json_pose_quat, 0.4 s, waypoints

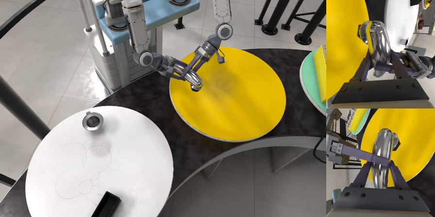R 697 -69 251, 27 74 -61, 21 -66 -72, 51. L 707 -74 251, 0 -71 -71, 7 -71 70, 52. Camera 1213 -550 1085, -43 29 -86, 55 83 1
{"right": {"position": [0.697, -0.069, 0.251], "rotation": [0.408, -0.896, -0.038, -0.169], "gripper": 0.051}, "left": {"position": [0.707, -0.074, 0.251], "rotation": [0.381, 0.924, 0.034, -0.014], "gripper": 0.052}}

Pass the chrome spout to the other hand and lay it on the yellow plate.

{"right": {"position": [0.697, -0.068, 0.250], "rotation": [0.406, -0.898, -0.039, -0.168], "gripper": 0.080}, "left": {"position": [0.707, -0.074, 0.252], "rotation": [0.383, 0.923, 0.034, -0.014], "gripper": 0.042}}
